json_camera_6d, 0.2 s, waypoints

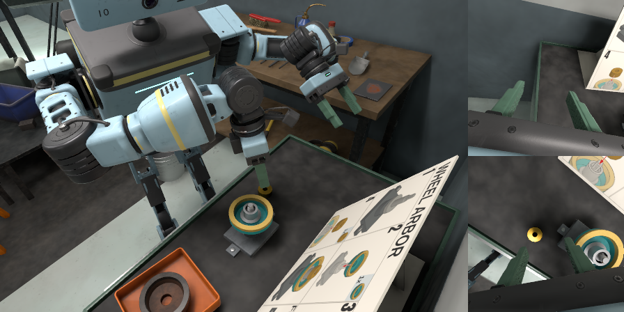R 61 35 680, 24 75 62, 11 61 -78, 60. L 275 -99 740, 55 83 -5, -75 48 -45, 70. Camera 586, -6 -74 -67
{"right": {"position": [0.061, 0.035, 0.680], "rotation": [0.965, -0.254, -0.061, 0.111, 0.610, -0.784], "gripper": 0.060}, "left": {"position": [0.275, -0.099, 0.740], "rotation": [0.352, -0.285, -0.891, -0.754, 0.478, -0.451], "gripper": 0.070}}

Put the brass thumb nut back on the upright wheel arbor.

{"right": {"position": [0.074, 0.053, 0.727], "rotation": [0.966, -0.220, 0.135, 0.247, 0.633, -0.734], "gripper": 0.060}, "left": {"position": [0.302, -0.118, 0.756], "rotation": [0.384, -0.295, -0.875, -0.706, 0.516, -0.485], "gripper": 0.070}}
